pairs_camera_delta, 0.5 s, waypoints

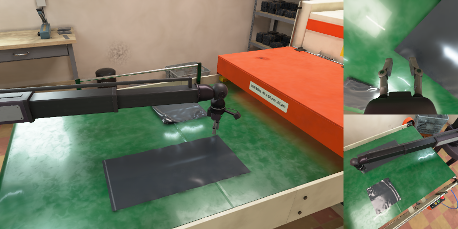R 203 70 1196, 1 86 51, -41 46 -78, 32. Camera 1530, 0 -86 -51

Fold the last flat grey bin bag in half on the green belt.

position x=+6 y=-1 z=+3 rotation rx=-0.1 ry=+0.1 rz=+0.1
